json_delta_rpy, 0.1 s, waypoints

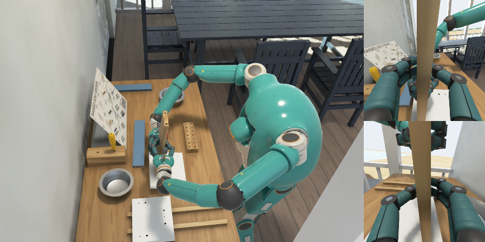R 522 -9 168, 1 100 -1, 99 -1 14, 11, tips 0 -15 145, 12 14 146, -12 14 146. L 509 8 257, -1 -100 -1, -99 1 -13, 11, tips 0 13 145, 12 -15 146, -12 -15 146. Base. Camera 568 958 1283, -11 -72 -68, -99 12 4

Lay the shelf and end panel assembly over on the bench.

{"right": {"position": {"x": 20.3, "y": -0.1, "z": 45.3}, "rotation": {"roll": 0.1, "pitch": -19.1, "yaw": 0.6}, "grip": 0.01, "thumb": {"thumb_x": 0.0, "thumb_y": 33.8, "thumb_z": -22.2}, "index": {"index_x": 0.0, "index_y": -29.5, "index_z": -15.6}, "middle": {"middle_x": 0.0, "middle_y": -29.4, "middle_z": -15.6}}, "left": {"position": {"x": -6.5, "y": 0.7, "z": 35.6}, "rotation": {"roll": -0.2, "pitch": -18.7, "yaw": -0.1}, "grip": 0.00, "thumb": {"thumb_x": 0.0, "thumb_y": -34.1, "thumb_z": -23.3}, "index": {"index_x": 0.0, "index_y": 31.1, "index_z": -16.3}, "middle": {"middle_x": 0.0, "middle_y": 28.9, "middle_z": -14.6}}, "base": {"forward": -0.5, "left": 0.1, "turn_left": 0.0}}
